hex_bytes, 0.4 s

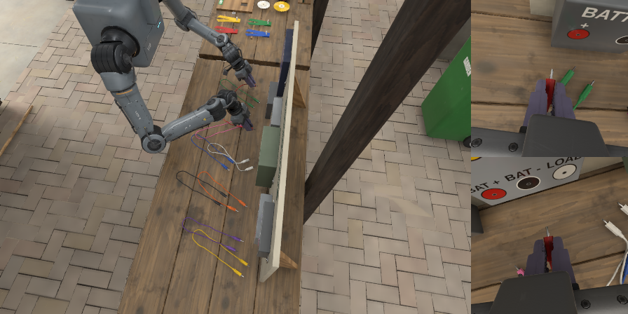R 64 1124 771, 49 86 -13, -26 0 -97, 11. L 89 1151 1072, 54 83 -15, -25 -1 -97, 12. Base. Camera 1242, 0 88 48, 100 0 0

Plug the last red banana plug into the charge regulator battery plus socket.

824832779889808711FFF7B974B7CA8A17F9721FEA800800800
